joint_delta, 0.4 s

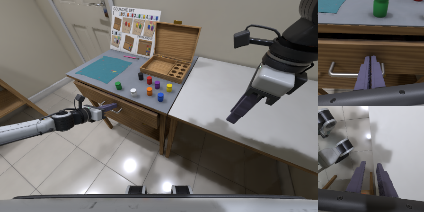R joints 122 59 -99 125 114 -95 16, 339 -231 898, 0 0 -100, 76 -64 0, 29. L joints 61 69 -97 105 -2 -13 90, 564 269 675, 76 -38 -53, -36 -92 15, 4. Torso joints 204. Base. Head 0 50. Camera 147 0 1169, 64 0 -77, 0 -100 0

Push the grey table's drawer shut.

R499500500499500500499500 L492448527444493508509503 B500500500
